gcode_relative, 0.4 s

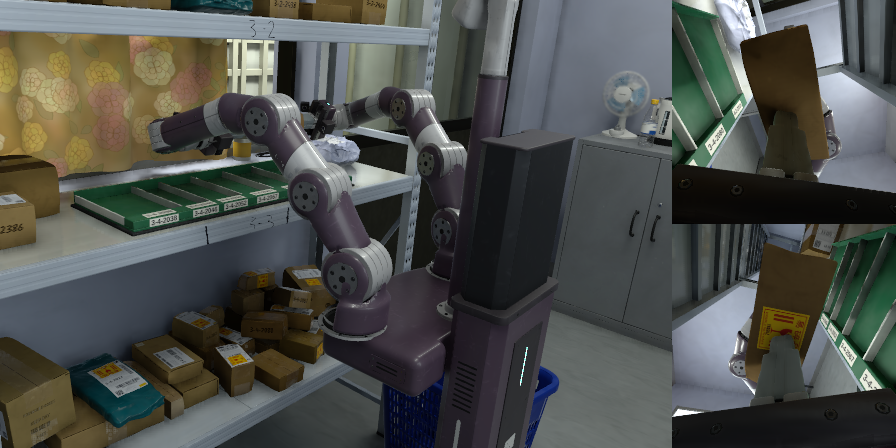R 520 -105 702, 2 100 -2, 41 -2 -91, 0. L 523 48 698, 0 -100 -2, -41 -2 91, 0. Base. Camera -564 1040 956, 60 -74 -31, -76 -64 7

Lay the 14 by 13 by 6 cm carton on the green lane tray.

T1 G91 G1 X13.3 Y-50.3 Z-19.9 A-14.1 B-0.4 C-6.4 S0.0
T2 G91 G1 X13.2 Y-47.9 Z-19.5 A12.5 B-1.5 C5.8 S0.4
